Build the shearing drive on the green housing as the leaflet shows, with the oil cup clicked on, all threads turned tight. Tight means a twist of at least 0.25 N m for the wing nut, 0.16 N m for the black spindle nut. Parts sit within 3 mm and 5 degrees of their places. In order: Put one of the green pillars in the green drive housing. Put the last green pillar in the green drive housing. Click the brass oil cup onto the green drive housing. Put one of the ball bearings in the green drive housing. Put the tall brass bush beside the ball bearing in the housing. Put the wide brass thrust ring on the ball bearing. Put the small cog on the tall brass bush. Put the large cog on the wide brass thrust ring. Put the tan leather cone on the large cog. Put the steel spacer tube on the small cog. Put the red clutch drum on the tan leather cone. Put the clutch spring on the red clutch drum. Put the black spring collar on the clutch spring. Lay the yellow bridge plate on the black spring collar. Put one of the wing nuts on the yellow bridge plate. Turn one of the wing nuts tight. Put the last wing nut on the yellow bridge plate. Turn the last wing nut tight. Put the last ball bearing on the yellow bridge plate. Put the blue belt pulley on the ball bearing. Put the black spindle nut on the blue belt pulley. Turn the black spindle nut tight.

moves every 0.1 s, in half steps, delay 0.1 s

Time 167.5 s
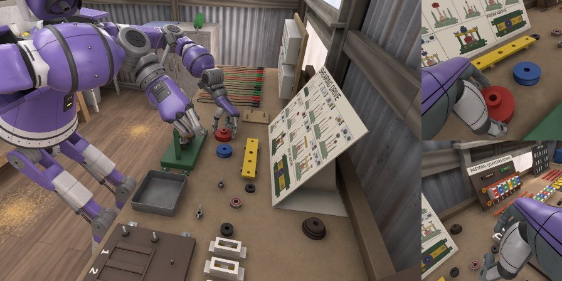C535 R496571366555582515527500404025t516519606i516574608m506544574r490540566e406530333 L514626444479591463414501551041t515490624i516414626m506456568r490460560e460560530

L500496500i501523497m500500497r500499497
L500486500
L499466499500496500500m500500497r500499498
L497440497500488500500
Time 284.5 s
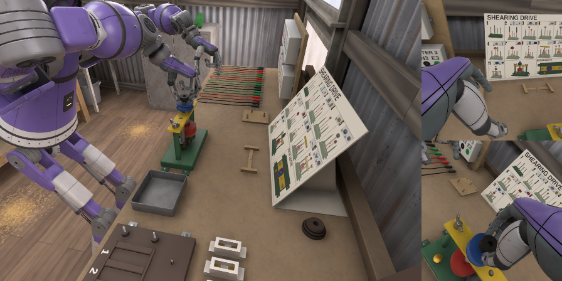C535 R481580428500600500599500511025t514527624i523568625m506566625r490540563e428518355 L499578476498582443400500503041t515492624i515415625m507456574r490460566e428542563

R501500501497618500500t504513497r500500497
R501500501497616500500t504512497i500496499m500496499
R503500500497616500500t504510497i500497499m500497499r500501497e535496602
R504500502497616500500t502506499i500498500m500498500r500500499
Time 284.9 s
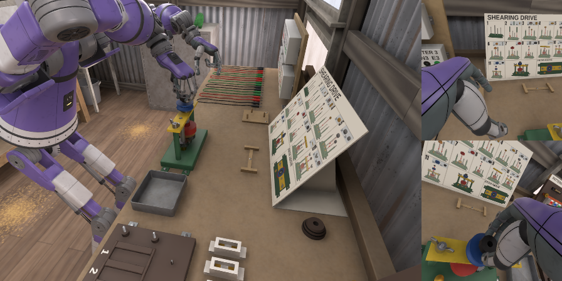C535 R480580428500600501576501435025t513527624i523567625m506565624r490540559e436512375 L499578476499582443400500502041t515492624i515415625m507456574r490460566e428542563

R504500502497614500500t500502500i499500500m500499500r500500501
R503500500499600501500t501500500i500501500m500501500
R501500501499558501500t501499500i500502500m500502499
R500500500499520501500t502499500i500503500m500502499
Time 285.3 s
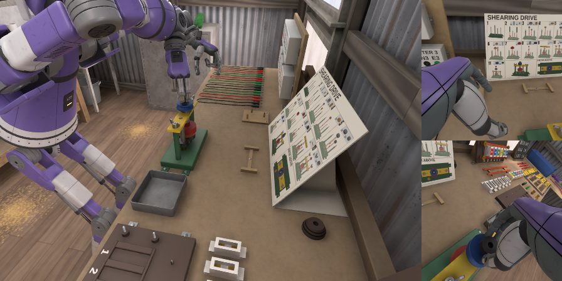C535 R481580428500600500509500400027t511525624i523567625m506566625r490540559e442515391 L499578476499582443400500502041t515492624i515415625m507456574r490460566e428542563

Rt501498500i500504500m500502500
Rt501498500i500502500m500503500
R500502500500484500500t501498500m500502500
R500502500501442499500r500500501e485480470
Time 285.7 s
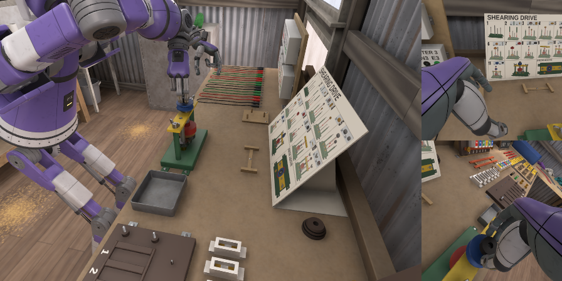C535 R481580428500600500500500400033t513522624i523571625m506569624r490540559e442516393 L499578476498582443400500503041t515492624i515415625m507456574r490460566e428542563

R500500500501404499500t501499500i500501500m500501501r500500504
R497498500501388499500m500502501r500500505
R497498500500386500500t501500500r500500505
R500500500500384500500e465500404
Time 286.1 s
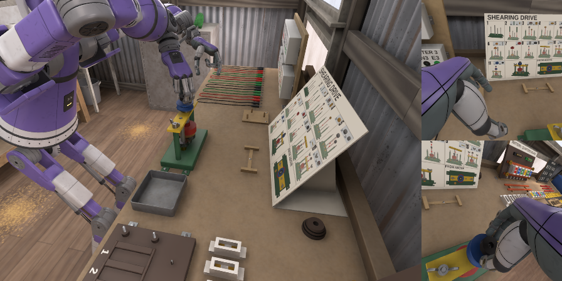C535 R481580428500600500553500416035t514521624i523571625m506571625r490540563e439513383 L499578476498582443400500503041t515492624i515415625m507456574r490460566e428542563

R501500499500388500500r500500502
R500498500501386499500
R499498499503386500500e457536401
R500500497501390501500
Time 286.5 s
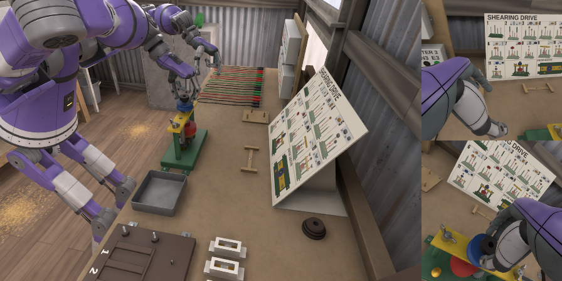C535 R481580428500600500598500482036t515521624i523572625m506572625r490540566e431515363 L499578476498582443400500503041t515492624i515415625m507456574r490460566e428542563

R503502497500392500500t500504500i500497500m500496500
R504502499503402500500t500505500i500496500m500495500
R503500500503410500500t500505500
R503500500503462500500t500501500i500501500m500499500e496514490
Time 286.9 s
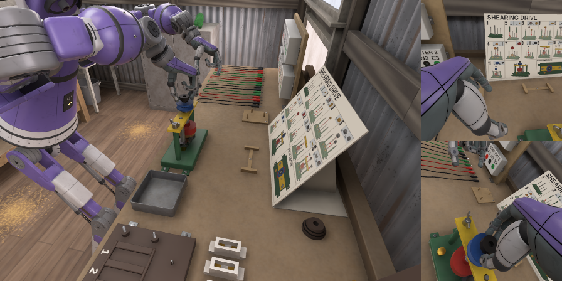C535 R480580428500600499583500555030t515524624i523569625m506569625r490540566e425524349 L500578476498582443400500502041t515492624i515415625m507456574r490460566e428542563

R501502499500530500500t501506499i500499500m500498499r500500499
R499500501499578501500t501511497i500496499m500496498r500500497e509474522
R499500501499602501500t501513497i500494499m500495498
R501500501500614500500m500494498r500500497
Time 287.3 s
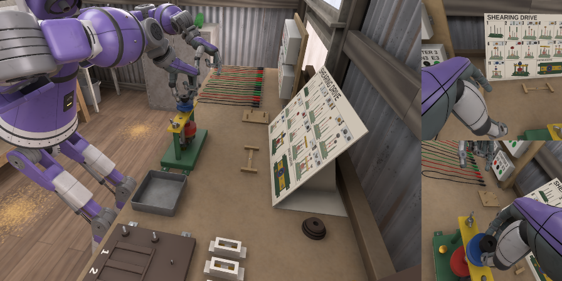C535 R480580428500600500586500550026t515527624i524569625m506567625r490540565e425523349 L499578476498582443400500503041t515492624i515415625m507456574r490460566e428542563

R503500500500618500500r500500497
R503500500499616499500t503512497i499494499m500493498
R501500499497614500500t503513497r500500497e543472602
R501500499497616500500t503512497m500494499r500501497
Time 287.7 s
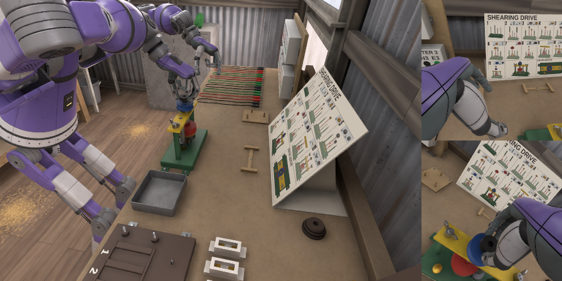C535 R480580428499600501596501473025t514527624i524567625m506566624r490540561e433517364 L499578476498582443400500502041t515492624i515415625m507456574r490460566e428542563

R501500499497616500500t503511497i499496499m500496499e532486602
R501500499497618500500t502508498i499497499m500497499r500500499
R501500499499616501500t500502500i500499500m500500499r500499501e524508584
R500502500499588501500t500501500i500501500m500501500r500499502e511498564
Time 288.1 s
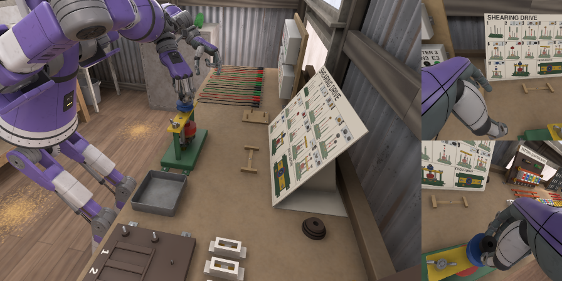C535 R480580428500600501545501411025t514526624i524567625m506566625r490541558e440514384 L499578476499582443400500502041t515492624i515415625m507456574r490460566e428542563

R500500500497510500500t500499500i500502500m500502500e492478521
R500500500499430499500t501499500i500503500m500502500
R500500497500392500500t501498500i500503500m500503500
R500498497500388500500t500498500m500503500
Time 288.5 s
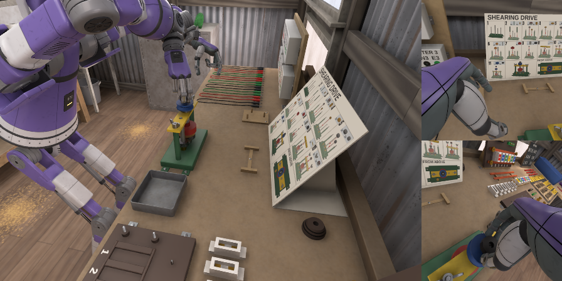C535 R481581428500600500534500406029t514524624i524569625m506568625r490540560e439512388 L500578476498582443400500503041t515492624i515415625m507456574r490460566e428542563

R500498497501384499500
R500500500501384499500
R500500500501386499500
R500500500500388500500t500499500i500501500r500500503
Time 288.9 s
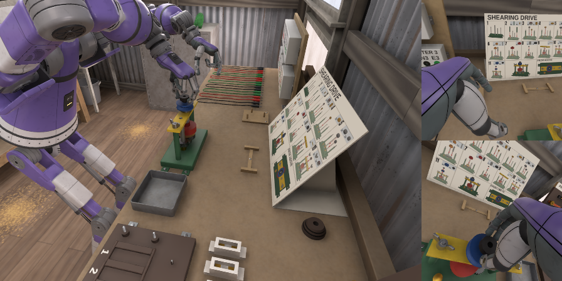C535 R481580428500600500592500461034t514522624i524571625m506571625r490540560e433512369 L500578476498582443400500503041t515492624i515415625m507456574r490460566e428542563

R500500500500394500500m500501500r500500504
R501500499503398500500t501504500i500498500m500498500r500500505e465540434
R501500499503404500500t501505500i500496500m500496500
R503498497503410500500r500500502
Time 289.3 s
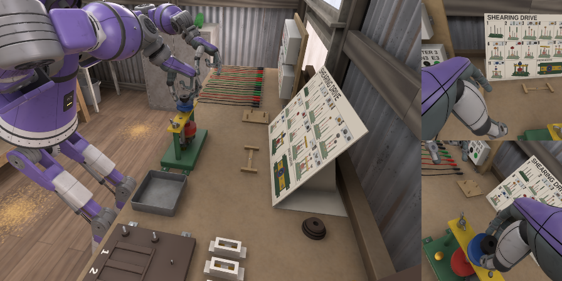C535 R480581428500600499593500537034t514522624i524571625m506571625r490540564e426520351 L500578476498582443400500502041t515492624i515415625m507456574r490460566e428542563

R504500499503444500500i499500500m501500500
R503502500500512500500t500507498i499498499m500499499r500500499e500502497
R499502501499568501500t500512497i499496499m500496499r500500497
R499500501500594500500t501511497i500495499
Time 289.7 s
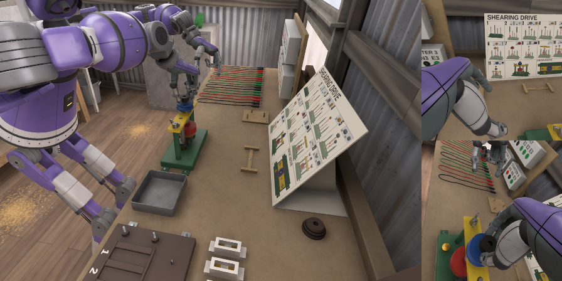C535 R481581428500600500575500566028t515526624i523569625m507568625r490540566e424526347 L500578476498582443400500502041t515492624i515415625m507456574r490460566e428542563

R500500500500604500500t503511497i499494499m500496499r500500497
R503500500500612500500m500496498r500500497e536452576
R503500500499612501500t503512497i499492498m500494498
R503500500497616500500m500495499r500500497
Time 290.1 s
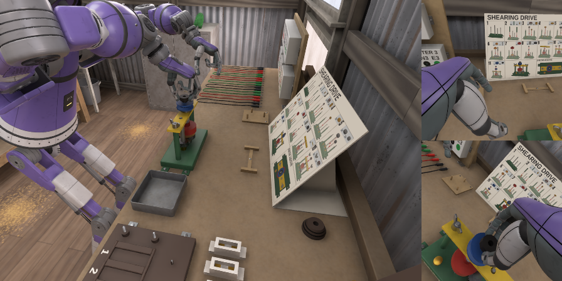C535 R480581428499600501600501501025t514528624i523569625m506567624r490540562e429517357 L499578476498582443400500502041t515492624i515415625m507456574r490460566e428542563

R503500500497614500500r500501497
R501500499497616500500e536488603
R501500499499618501500t503512497i499496499m500497499
R501500499499614501500t501505499i500498500m500499500
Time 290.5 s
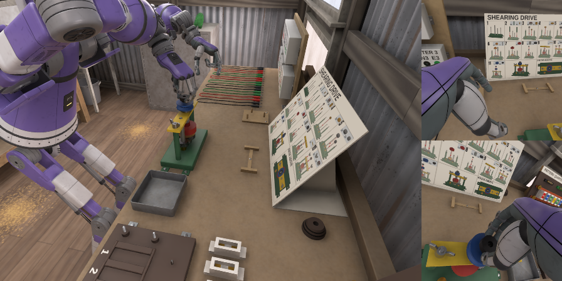C535 R480581428500600501569501427025t514527624i524567625m506566624r490541558e437513378 L499578476498582443400500502041t515492624i515415625m507456574r490460566e428542563

R501500499499610501500t501500500i500501500m500501500r500499501
R501500499499540501500t500499500i500501500
R501502499499454501500t501499500i500502500m500502500e489486480
R499500499500402500500t501498500i500503500m500503500
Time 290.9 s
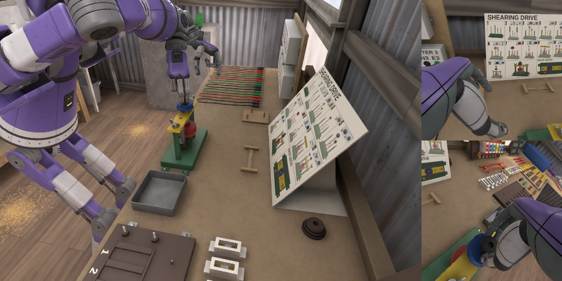C535 R481581428501600501513501401028t514525624i524568625m506567625r490540559e442516390 L500578476498582443400500502041t515492624i515415625m507456574r490460566e428542563

R497500497500390500500m500503500
R499500499500384500500i500501500
R500500500500386500500t500499500m500502500r500500502
R500498500501386499500m500501500e458516400
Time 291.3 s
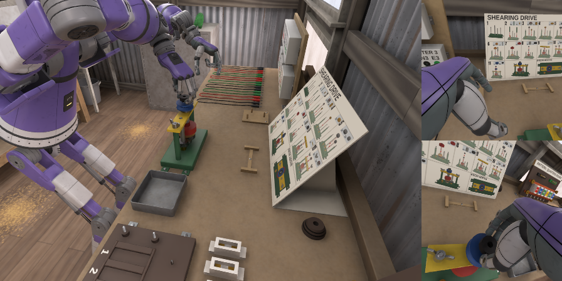C535 R481581428500600500577500436033t515523624i524571625m506570625r490540559e436513375 L499578476498582443400500503041t515492624i515415625m507456574r490460566e428542563

R500500500501388499500t500499500i500501500m500501500r500500504
R499500499501390499500t500499500r500500504
R501502499501392501500t500501500i500501501m500500501r500500505
R501500499501396501500t500505500i500497501m500496501
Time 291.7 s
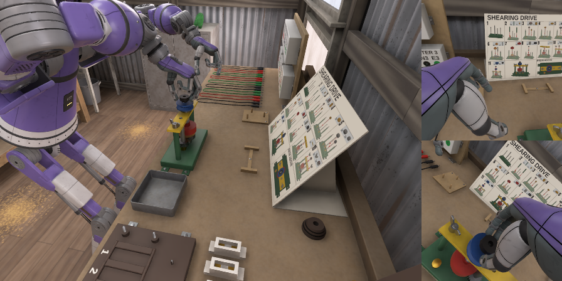C535 R480581428500600500599500512034t515522624i524571625m506571625r490540563e428518356 L499578476498582443400500503041t515492624i515415625m507456574r490460566e428542563

R503498500503402500500
R503498500503428500500t500502500i500499500m500499500e494532479
R503500500503494500500t501505499i499497499m500498499r500500499
R500500500500558500500t501510498i499495499m500496498r500500497
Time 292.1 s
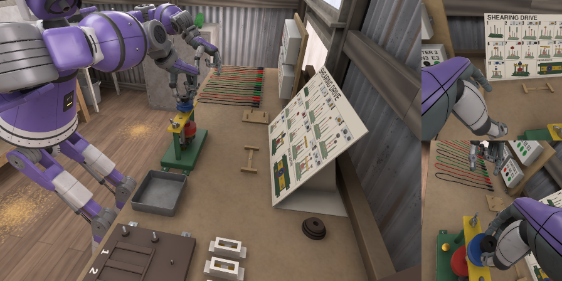C535 R481581428500600500571500570028t515526624i524569626m506569626r490540566e424527347 L500578476498582443400500502041t515492624i515415625m507456574r490460566e428542563

R499500501499594501500t501511497m500495498e516472529
R500500500500606500500t502511497i499493498m500495498r500500497
R503500500500612500500r500500497
R503500500499616499500t503512497i499492498m500494498
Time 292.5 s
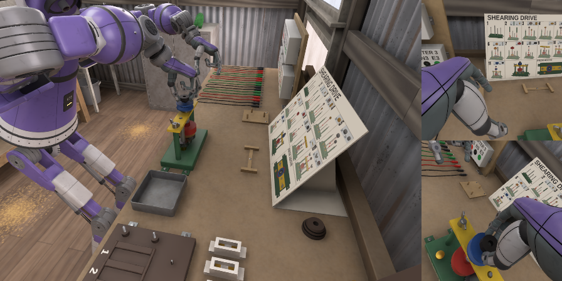C535 R480581428499600500597501523025t514528624i524569626m506567625r490540563e427522352 L499578476499582443400500502041t515492624i515415625m507456574r490460566e428542563

R500500500497618500500t502513497r500500497e546466602
R500500500499616501500r500501497
R501500499499614501500e535482602
R501500499499614501500t502512497i499495499m499496499r500501498e528488597
